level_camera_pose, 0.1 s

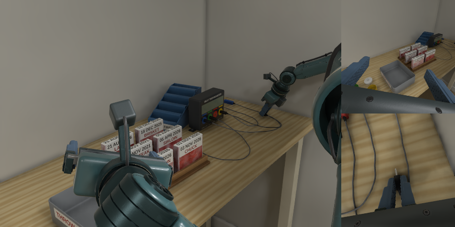R 385 601 1406, -33 88 34, 72 0 70, 11. L -91 262 466, -26 22 94, 94 28 19, 110. Base. Camera 620, -1 39 92, 100 3 0
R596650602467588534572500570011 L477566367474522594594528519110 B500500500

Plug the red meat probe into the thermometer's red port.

R592644599467588534572500569000 L477566366
